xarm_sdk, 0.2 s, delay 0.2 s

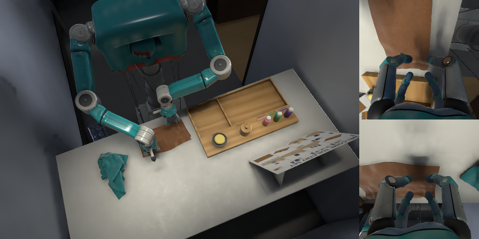R 512 -111 86, -13 -1 -99, -63 -77 9, 39, tips 0 -26 123, 26 0 123, 0 26 123, -26 0 123. L 386 28 86, 13 3 -99, -63 -77 -10, 40, tips 0 27 123, 27 0 123, 0 -27 123, -27 0 123. Base. Camera 1022 -14 1355, -44 6 -90, 26 96 -6
right.set_servo_cartesian([511.6, -111.4, 85.9, 174.9, 5.2, -40.0])
right.set_gripper_position(264)
right.move_thumb(0.0, -26.3, 123.4)
right.move_index(26.2, 0.0, 123.3)
right.move_middle(0.0, 26.2, 123.3)
right.move_ring(-26.2, 0.0, 123.2)
left.set_servo_cartesian([386.4, 28.5, 86.4, -174.0, -4.5, -39.6])
left.set_gripper_position(272)
left.move_thumb(0.0, 26.9, 123.0)
left.move_index(26.9, 0.0, 123.3)
left.move_middle(0.0, -26.8, 123.4)
left.move_ring(-26.6, 0.0, 123.2)
base.move(0.0, 0.0, 0.0)

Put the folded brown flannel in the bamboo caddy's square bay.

right.set_servo_cartesian([503.5, -46.9, 86.9, 174.7, 5.1, -40.0])
right.set_gripper_position(269)
right.move_thumb(0.0, -26.8, 123.9)
right.move_index(26.8, 0.0, 123.6)
right.move_middle(0.0, 26.6, 123.4)
right.move_ring(-26.6, 0.0, 123.3)
left.set_servo_cartesian([402.7, -36.4, 87.2, -173.6, -4.7, -39.6])
left.set_gripper_position(270)
left.move_thumb(0.0, 27.0, 123.0)
left.move_index(26.8, 0.0, 123.2)
left.move_middle(0.0, -26.8, 123.1)
left.move_ring(-26.7, 0.0, 123.1)
base.move(0.1, 0.0, 0.0)
